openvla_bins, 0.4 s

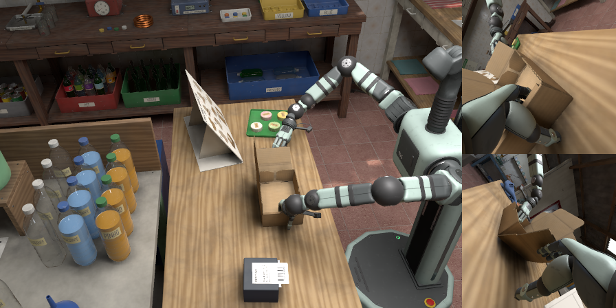R 208 -5 1800, -29 92 25, -35 14 -93, 73, tips 13 -3 105, 17 81 107, 3 84 105, -10 85 102. L 211 243 1587, -7 78 63, 5 63 -78, 60, tips 12 -1 105, 17 -71 104, 3 -76 105, -11 -70 102. Base. Camera 2069, -5 -75 -65

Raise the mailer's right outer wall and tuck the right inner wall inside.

124 142 99 99 111 128 226 128 130 129 128 129 128 128 127 128 128 127 128 128 128 128 128 128 128 189 128 128 128 128 128 128 128 128 128 128 128 128 128 128 128
